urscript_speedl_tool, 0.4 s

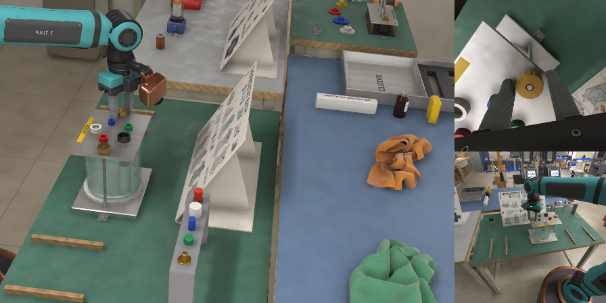R -206 890 1537, -1 100 0, 65 0 76, 38. Camera 1841, 4 54 84, 100 -7 0

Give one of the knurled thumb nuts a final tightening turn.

speedl(in_tool([-0.038, -0.051, -0.062, 0.01, 0.00, -0.55]), a=5)
rq_move(166)
